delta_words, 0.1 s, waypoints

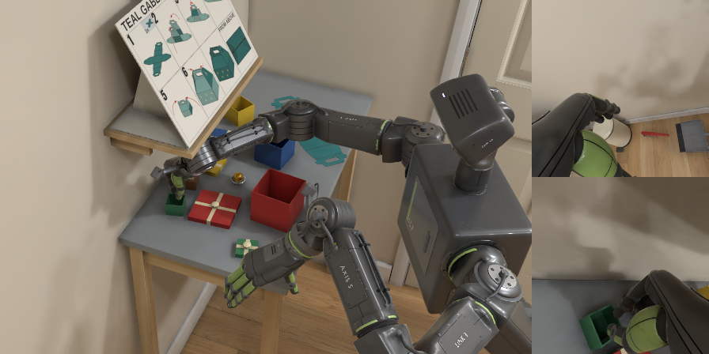R -176 1175 1306, -2 100 3, -52 -4 85, 2, tips 15 35 124, 16 59 126, 6 44 74, -10 41 66, -22 39 60. L 41 972 817, 0 100 0, 100 0 10, 96, tips 15 12 123, 21 -106 124, 4 -106 125, -13 -107 122, -28 -104 102. Base. Camera 2086, 3 65 76, 100 -5 0

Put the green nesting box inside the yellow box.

R down 14 tipnear 1 tipright 1 open 1t500499500i500500500m500500500l500500500 L right 0 tipaway 0 B500500500
